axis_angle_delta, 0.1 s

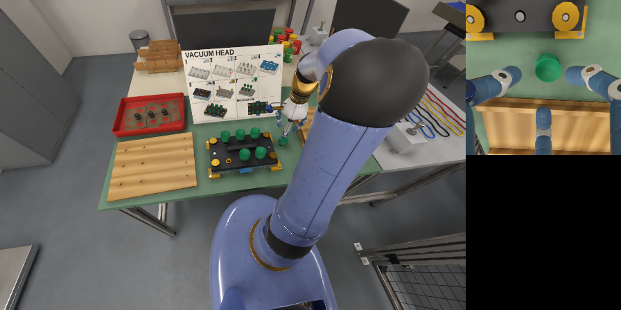R 427 -133 110, 0 1 -100, 85 -52 0, 50, tips 0 -33 147, 29 17 146, -29 17 147. Base. Head -9 57. Camera 9 140 635, 53 -8 -84, -15 -99 0

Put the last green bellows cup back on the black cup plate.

position: 0.6 -1.0 -2.7; rotation: -0.55 -0.45 0.71 0.8; gripper: 5.0; thumb: 0.0 0.0 0.0; index: -0.1 -0.1 0.0; middle: 0.0 0.0 0.0
base: 0.0 0.0 0.0
head: 0.0 -0.1
